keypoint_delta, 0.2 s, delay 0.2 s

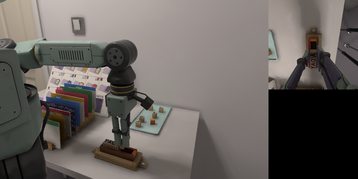R -29 303 435, 1 100 3, -39 4 -92, 20. Base. Camera 387, 0 33 94, 100 0 0

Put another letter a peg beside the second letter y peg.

R498505499500500499503501507
